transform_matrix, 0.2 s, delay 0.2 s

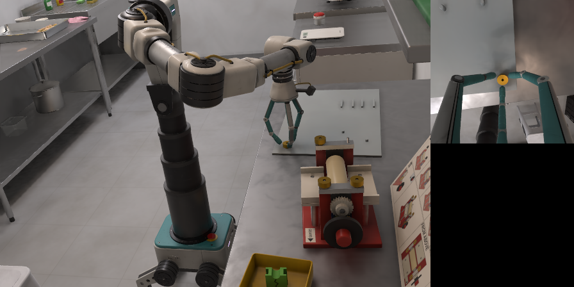R 430 -165 30, 0 -1 -100, -63 -77 0, 34, tips 0 -24 199, 20 12 199, -20 12 199. Base. Camera 590 -1459 727, -26 85 -46, 97 22 -13
matrix: 0.773 -0.635 0.000 0.430 -0.635 -0.773 -0.005 -0.165 0.003 0.004 -1.000 0.030; gripper: 0.034; thumb: 0.000 -0.024 0.199; index: 0.020 0.012 0.199; middle: -0.020 0.012 0.199
base: 0.000 0.000 0.000

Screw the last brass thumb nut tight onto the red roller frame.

matrix: 0.772 -0.635 0.002 0.429 -0.635 -0.772 -0.004 -0.164 0.004 0.002 -1.000 0.025; gripper: 0.021; thumb: 0.000 -0.017 0.200; index: 0.013 0.007 0.199; middle: -0.013 0.008 0.199
